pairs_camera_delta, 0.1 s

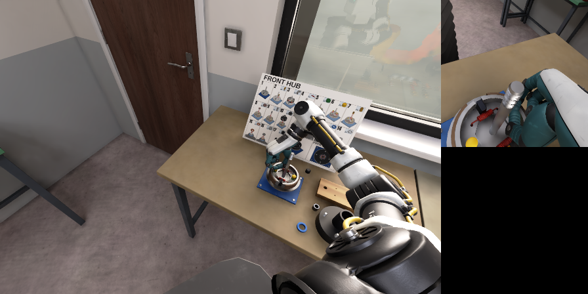R 207 84 723, 2 89 46, -100 5 -5, 0, tips 18 40 105, 21 50 107, 7 44 64, -10 42 57, -22 41 52. Base. Head -27 46. Camera 652, 0 -69 -73

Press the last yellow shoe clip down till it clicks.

position x=+6 y=-20 z=-8 rotation rx=+1.4 ry=+4.1 rz=+4.4 thumb thumb_x=+2 thumb_y=+15 thumb_z=-9 index index_x=+2 index_y=-13 index_z=-9 middle middle_x=+0 middle_y=+1 middle_z=-1 ring ring_x=+0 ring_y=+1 ring_z=+0 little little_x=+0 little_y=+1 little_z=-1 | base forward=+0 left=+0 turn_left=+0.0
